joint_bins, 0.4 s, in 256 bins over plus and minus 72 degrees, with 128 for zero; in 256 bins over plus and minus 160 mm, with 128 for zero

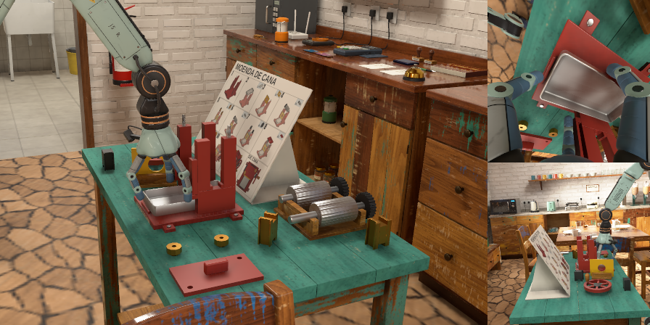R joints 4 16 120 0 30 -6, 406 -33 54, 8 -1 -100, 100 3 8, 114, tips 0 -52 146, 63 35 147, -62 35 147. Torso joints 206. Base. Camera 105 -1174 540, 38 86 -34, 92 -39 2

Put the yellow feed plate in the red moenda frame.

125 112 119 127 153 132 213 128 128 128 128 128 128 128 128 128 128 128 128 128
